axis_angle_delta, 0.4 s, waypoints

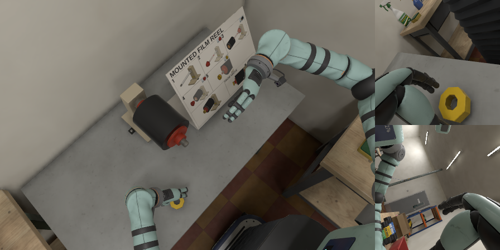R 453 -146 447, 15 79 -60, -38 60 70, 81, tips 13 -13 102, 18 91 103, 3 92 104. L 468 86 46, 1 0 -100, 39 92 0, 73, tips 13 4 104, 18 -82 105, 3 -82 105. Base. Camera 307 124 1053, 30 -26 -92, -72 -69 -4

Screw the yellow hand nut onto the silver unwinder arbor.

right position: 0.0 0.0 0.0; thumb: 0.0 0.1 0.0; index: 0.0 0.1 0.0; middle: 0.0 0.0 0.0
left position: -0.3 -0.1 -0.4; rotation: 0.29 -0.08 0.95 0.5; gripper: 6.0; thumb: 0.0 -1.2 0.1; index: 0.0 0.7 0.1; middle: 0.0 0.3 0.0
